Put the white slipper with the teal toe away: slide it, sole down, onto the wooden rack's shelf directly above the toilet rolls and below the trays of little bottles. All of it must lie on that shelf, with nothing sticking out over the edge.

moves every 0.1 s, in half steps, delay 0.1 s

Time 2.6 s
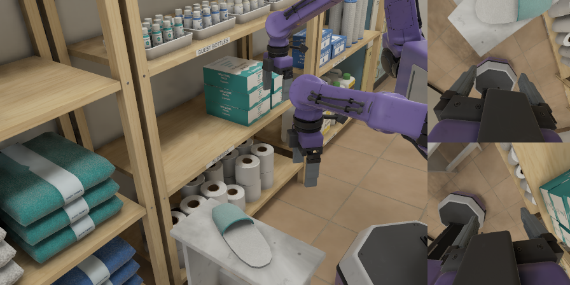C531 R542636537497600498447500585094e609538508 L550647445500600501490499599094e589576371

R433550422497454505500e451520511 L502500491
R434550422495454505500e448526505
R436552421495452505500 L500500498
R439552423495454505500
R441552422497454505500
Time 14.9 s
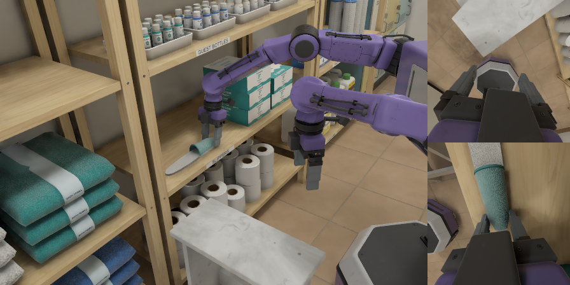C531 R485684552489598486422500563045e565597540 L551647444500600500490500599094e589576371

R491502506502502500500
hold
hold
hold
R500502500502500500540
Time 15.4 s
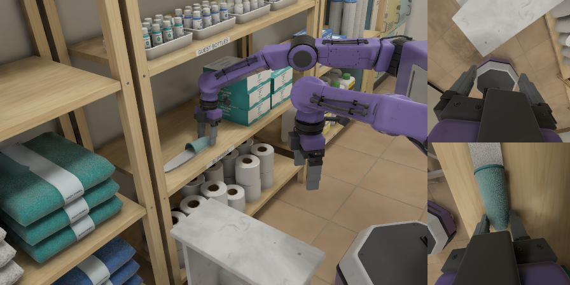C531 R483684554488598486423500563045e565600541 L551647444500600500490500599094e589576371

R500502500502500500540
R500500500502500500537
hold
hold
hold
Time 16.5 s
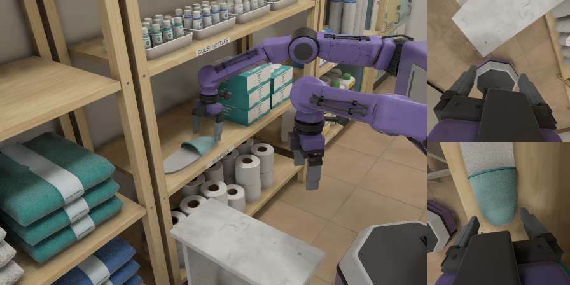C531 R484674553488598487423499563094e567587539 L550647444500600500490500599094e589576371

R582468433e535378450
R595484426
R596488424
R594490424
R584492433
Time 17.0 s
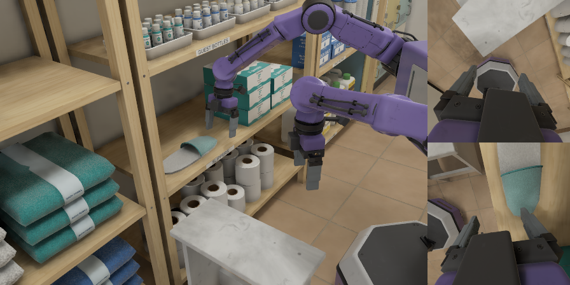C531 R501668539488598487423499564094e575564529 L551647444500600500490500599094e589576371

R569494445
R546496463
R526500479
hold
hold
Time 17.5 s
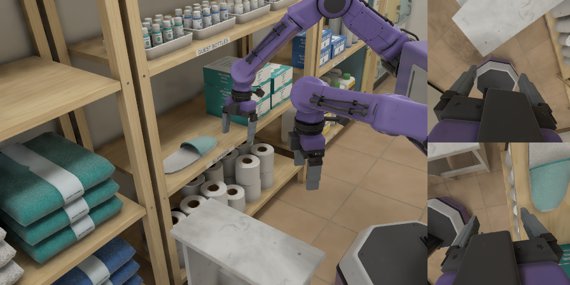C531 R512667530488598487423499563094e580557525 L551647443500600500490500599094e589576371

R500500500
hold
hold
hold
hold
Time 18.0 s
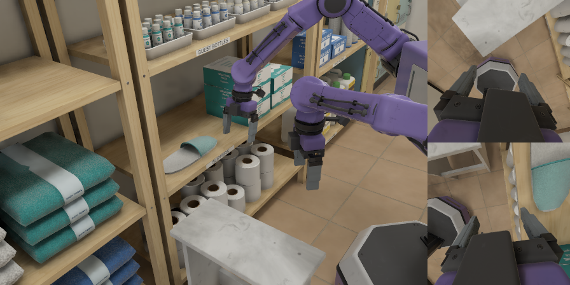C531 R512667530489598487423500563094e580557525 L551647444500600500490500599094e589576371

hold
hold
hold
hold
hold
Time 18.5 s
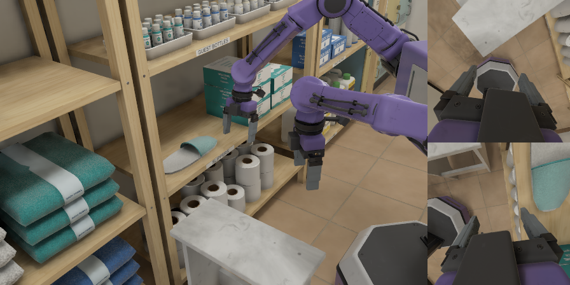C531 R512667530489598487423500563094e580557525 L551647443500600500490500599094e589576371

done
